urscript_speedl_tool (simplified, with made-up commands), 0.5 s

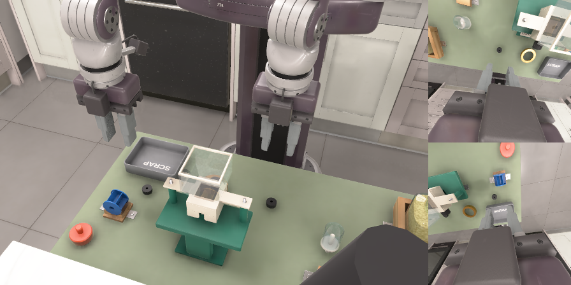R -175 477 527, 1 100 0, -95 1 32, 32. L 105 470 494, 0 100 0, -95 0 32, 32. Base. Camera 647, -1 69 73, 100 1 0

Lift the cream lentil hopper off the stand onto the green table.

right: speedl(in_tool([0.013, 0.023, -0.017, 0.00, 0.00, 0.00]), a=5)
right: rq_move(169)
left: speedl(in_tool([0.139, 0.090, -0.088, 0.00, 0.00, 0.00]), a=5)
left: rq_move(167)
set_base([0.000, 0.000, 0.000])
